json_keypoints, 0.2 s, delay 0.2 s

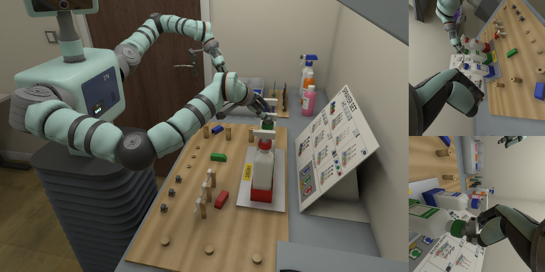R 624 48 252, 70 4 -72, 0 100 5, 12, tips 12 25 105, 20 50 106, 5 51 106. L 428 339 272, 28 20 -94, -58 82 0, 0, tips 19 -37 69, 15 -40 105, 5 -37 63. Base. Camera 635 -724 647, -24 82 -52, 97 24 -5
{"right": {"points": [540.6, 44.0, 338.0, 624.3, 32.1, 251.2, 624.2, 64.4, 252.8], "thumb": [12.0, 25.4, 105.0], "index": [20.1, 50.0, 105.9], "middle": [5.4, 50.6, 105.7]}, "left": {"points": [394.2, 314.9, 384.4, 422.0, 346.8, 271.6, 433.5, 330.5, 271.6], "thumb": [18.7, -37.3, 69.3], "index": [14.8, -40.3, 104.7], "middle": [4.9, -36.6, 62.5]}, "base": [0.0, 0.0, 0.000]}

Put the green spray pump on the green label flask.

{"right": {"points": [541.1, 44.0, 337.5, 624.7, 28.9, 250.5, 624.6, 67.6, 252.4], "thumb": [11.9, 22.6, 105.2], "index": [20.2, 53.7, 105.9], "middle": [5.6, 54.5, 105.7]}, "left": {"points": [394.4, 314.9, 384.2, 422.2, 346.9, 271.5, 433.7, 330.6, 271.5], "thumb": [17.7, -37.3, 67.3], "index": [14.7, -40.7, 104.8], "middle": [4.9, -36.6, 62.4]}}
